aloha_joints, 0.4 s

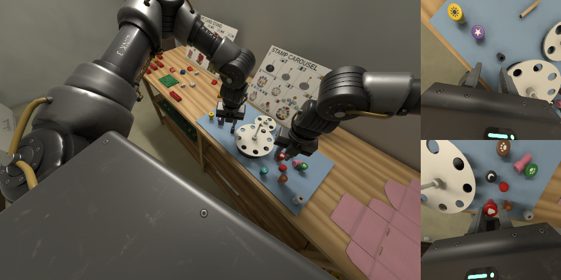R joints 105 7 -109 107 -70 10 2, 461 -56 131, 0 0 -100, 13 -99 0, 29. L joints 110 21 -125 112 -61 -2 19, 514 196 103, 16 6 -99, 38 -93 0, 40. Torso joints 673. Camera 109 38 597, 47 30 -83, 54 -84 0
[1.913, 0.370, -2.184, 1.959, -1.063, -0.038, 0.339, 0.37, 1.838, 0.129, -1.897, 1.872, -1.217, 0.167, 0.031, 0.26, 0.673]

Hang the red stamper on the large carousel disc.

[1.869, 0.561, -2.205, 1.713, -1.066, 0.139, -0.063, 0.41, 1.841, -0.127, -1.852, 1.632, -1.237, 0.246, 0.065, 0.22, 0.674]
